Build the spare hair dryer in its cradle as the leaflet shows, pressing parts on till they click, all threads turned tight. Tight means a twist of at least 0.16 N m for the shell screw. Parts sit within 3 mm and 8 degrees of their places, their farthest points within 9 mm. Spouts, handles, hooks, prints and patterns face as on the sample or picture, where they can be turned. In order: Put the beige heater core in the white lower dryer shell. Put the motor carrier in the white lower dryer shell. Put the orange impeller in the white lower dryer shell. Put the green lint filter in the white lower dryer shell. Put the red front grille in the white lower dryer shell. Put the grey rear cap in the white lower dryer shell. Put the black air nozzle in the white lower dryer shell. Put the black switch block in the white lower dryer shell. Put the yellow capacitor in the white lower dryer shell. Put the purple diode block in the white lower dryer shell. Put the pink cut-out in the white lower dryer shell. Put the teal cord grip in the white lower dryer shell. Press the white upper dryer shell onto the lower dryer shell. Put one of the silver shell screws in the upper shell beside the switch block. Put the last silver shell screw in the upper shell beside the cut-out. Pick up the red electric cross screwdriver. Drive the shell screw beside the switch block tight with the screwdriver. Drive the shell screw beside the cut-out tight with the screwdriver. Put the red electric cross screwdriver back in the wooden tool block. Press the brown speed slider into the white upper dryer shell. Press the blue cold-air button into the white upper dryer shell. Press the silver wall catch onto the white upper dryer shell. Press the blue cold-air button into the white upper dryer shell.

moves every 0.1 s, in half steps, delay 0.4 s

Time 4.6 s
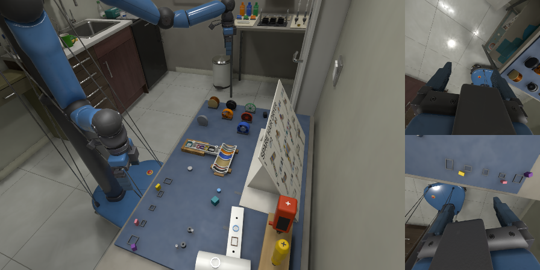C542 R429649366500600500500500400094e375615420 L526630565500600500500500400094e449575545

hold
B502499498
B506497492
B512494483
B518491475
B523489469
B526487464
B529485459
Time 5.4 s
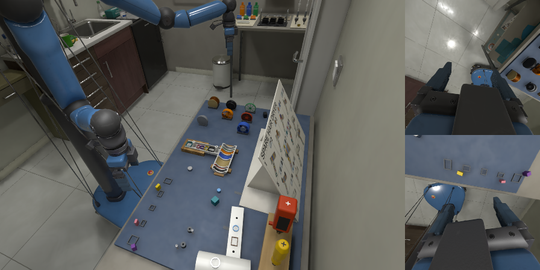C542 R428649365500600500499500400094e375615419 L529630562500600500499500400094e450575544

B531483456
B531483455
B530484457
B529485459
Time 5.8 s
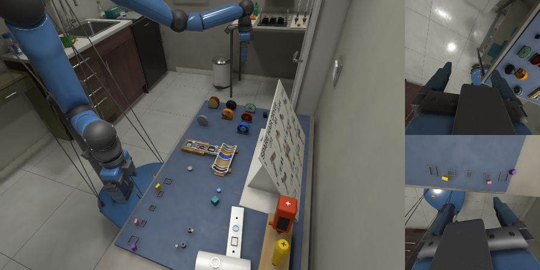C542 R428649352500600500489500401094e380615413 L548630538500600500488500401094e466576530

B527486462
B523488467
B518491474
B513494482
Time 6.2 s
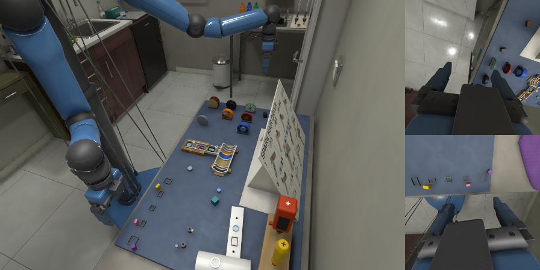C542 R425649335500600500475500403094e385615402 L569630503500600500475500403094e487575506

B507497490
hold
hold
hold
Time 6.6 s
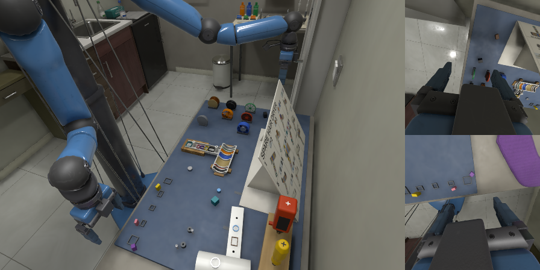C542 R422649324500600500466500406094e388615394 L581630477500600500466500406094e500575487

hold
hold
hold
hold
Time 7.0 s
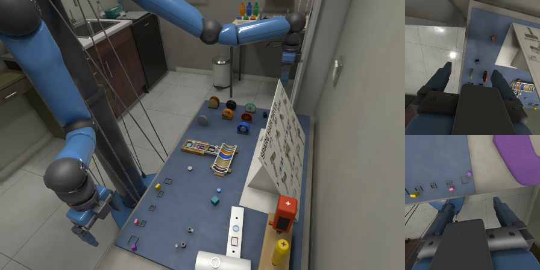C542 R420649324500600500465500406094e389615393 L581630476500600500465500406094e502575484

hold
L499498502
hold
L490502502500504500480
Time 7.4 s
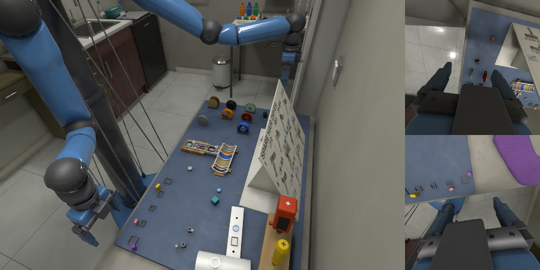C542 R421649323500600500465500406094e389615393 L582630475500600500465500406094e502575484

L471510509500516500500
L445518518500532500500
L413528530500550500500
L392534537500562500500
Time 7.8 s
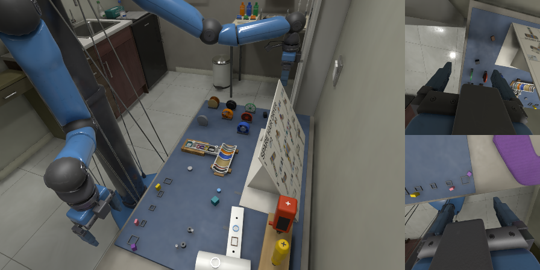C542 R421649324500600500465500406094e389615393 L581630475500600500465500407094e502575484

L384536539500566500500
L384536539500566500500
L388538538502566500500
L388538538501566498500
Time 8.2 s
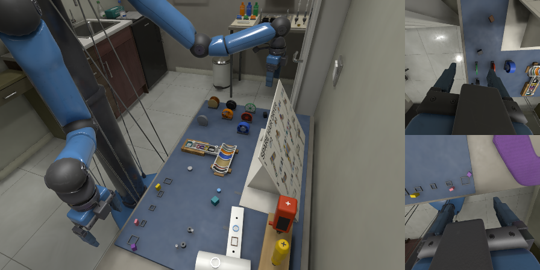C542 R421649323500600500465500406094e389615393 L567635480500600500439500421074e491589486

L386538538502566500500
L386538538502566501500
L386536538501564504500
L392538537501560504500
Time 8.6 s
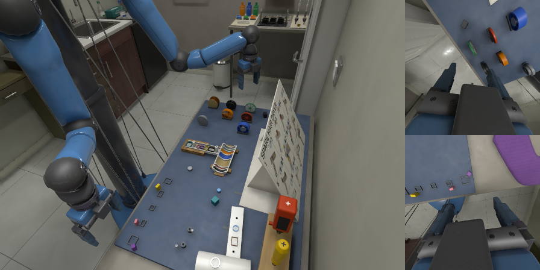C542 R421649324500600500465500406094e389615393 L541643488502600500408502461074e467606490

L405542531501556504500
L426544524500546502500
L456540515500528502500
L481528507500512502500
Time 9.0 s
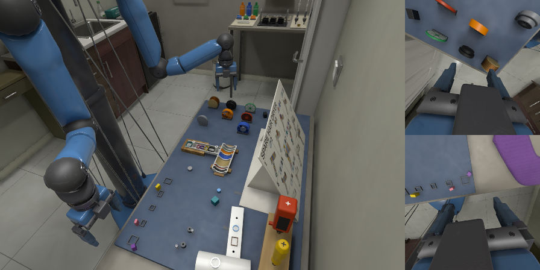C542 R421649324500600500465500406094e389615393 L516651497501600500400501510074e441614492

L494514501
hold
hold
hold
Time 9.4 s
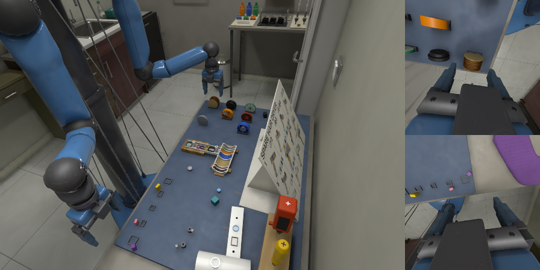C542 R420649324500600500465500406094e389615393 L502660501500600500407500538074e424615491

hold
L504514501
L506528501501500498500
L502542500
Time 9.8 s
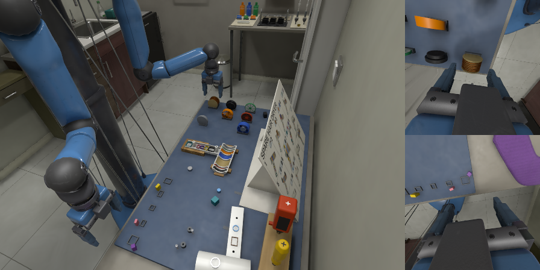C542 R421649324500600500465500406094e389615393 L502661501500600500408500538074e423615491

L500550500500500500500
L500536500
L500516500500500500477
L500506500
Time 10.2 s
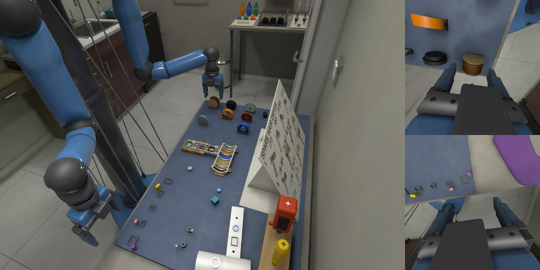C542 R421649324500600500465500406094e389615393 L502665501501600500408500538074e423615491

hold
hold
hold
hold
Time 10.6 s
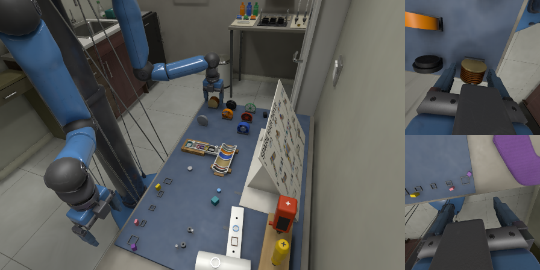C542 R421649324500600500465500406094e389615393 L502672501500600500408500538074e423615491

L500496500
L500476498
L500454490500500500495
L502448456
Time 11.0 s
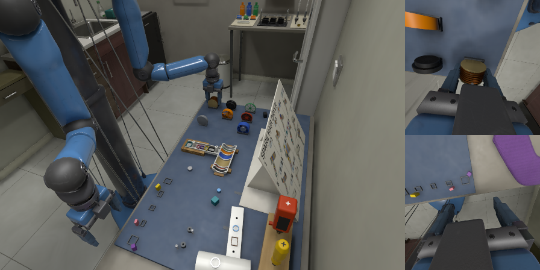C542 R421649324500600500465500406094e389615393 L502672501500600500408500538055e423615491

L503452421
L505468394
L506486381498498500500
L507494377
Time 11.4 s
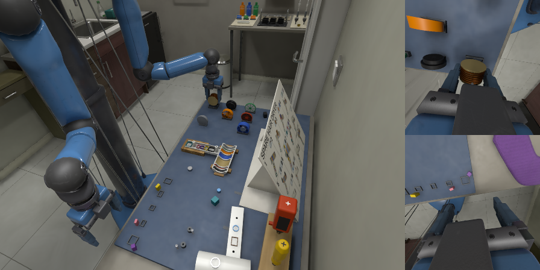C542 R421649324500600500465500406094e389615393 L502666499500600500407500538055e423615491

L505494377
L505494375
L505496377
L505496377
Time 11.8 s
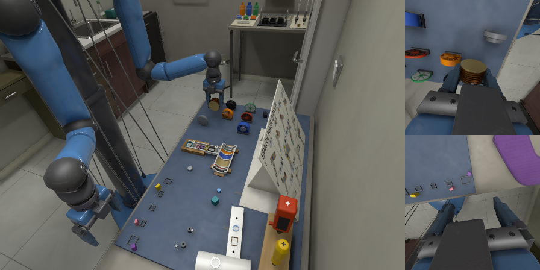C542 R421649324500600500465500406094e389615393 L504660475500600501407500537055e426615492

L507494375498498500500
L507494375
L507496375
L507496375
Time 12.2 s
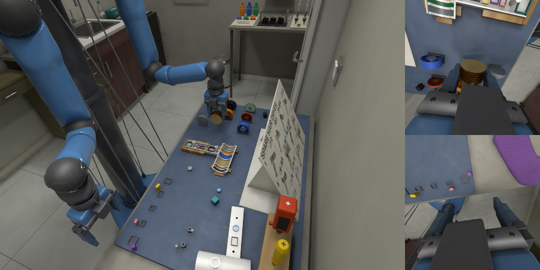C542 R421649324500600500465500406094e389615393 L505659448500600501407500537055e435615488

L506500379
L505518396500498500500
L505536419
L503542452
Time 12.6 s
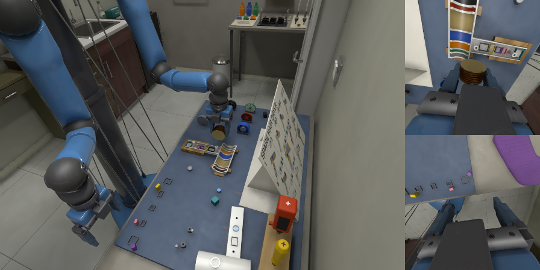C542 R421649324500600500465500406094e389615393 L506658421500600500407500537055e446612475

L502536481
L501520498
hold
hold
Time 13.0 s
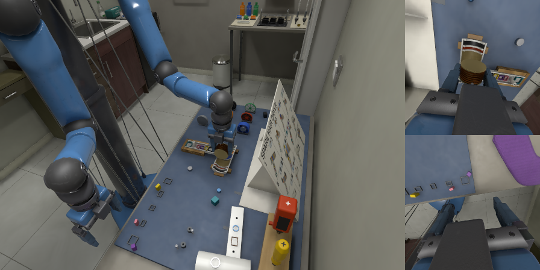C542 R421649323500600500465500406094e389615393 L507663400500600501407499536055e455605461

L500500500
hold
hold
hold
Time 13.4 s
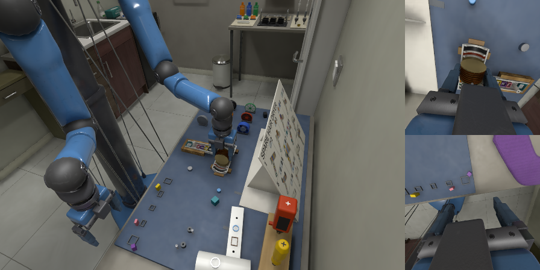C542 R421649324500600500465500406094e389615393 L508667399500600500407500536055e455604459

L500502498498502500500
L499506496496502501500
L500512498
L500516500
